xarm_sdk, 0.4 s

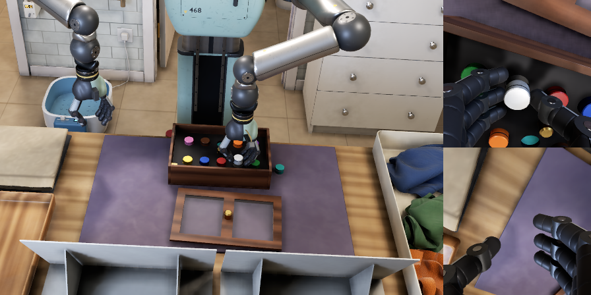R 396 -339 184, 0 0 -100, -50 87 0, 35, tips 0 -27 145, 23 26 147, 0 26 147, -23 25 147. L 428 85 85, -1 0 -100, 20 -98 0, 23, tips 0 21 144, 23 -18 147, 0 -19 146, -23 -18 147. Base. Camera 1822 -46 1314, -76 4 -65, 1 100 6
right.set_servo_cartesian([396.2, -339.1, 184.4, 179.9, 0.3, -150.1])
right.set_gripper_position(239)
right.move_thumb(0.0, -27.1, 144.6)
right.move_index(23.0, 25.6, 146.9)
right.move_middle(0.0, 26.0, 147.2)
right.move_ring(-23.0, 25.4, 146.8)
left.set_servo_cartesian([427.7, 85.2, 85.2, -179.8, 0.4, 11.5])
left.set_gripper_position(154)
left.move_thumb(0.0, 21.2, 143.9)
left.move_index(23.0, -18.1, 146.6)
left.move_middle(0.0, -19.4, 146.2)
left.move_ring(-23.0, -18.5, 146.9)
base.move(0.0, 0.0, 0.0)

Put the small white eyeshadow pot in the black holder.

right.set_servo_cartesian([396.5, -338.7, 184.3, 180.0, 0.3, -150.1])
right.move_index(23.0, 25.7, 146.8)
right.move_middle(0.0, 25.8, 147.0)
right.move_ring(-23.0, 25.6, 146.7)
left.set_servo_cartesian([429.2, 85.1, 76.5, -179.8, 0.5, 11.5])
left.set_gripper_position(55)
left.move_thumb(0.0, 16.4, 142.1)
left.move_index(23.0, -18.0, 146.6)
left.move_middle(0.0, -9.7, 142.8)
left.move_ring(-23.0, -18.4, 147.0)
base.move(0.1, -0.1, 0.0)
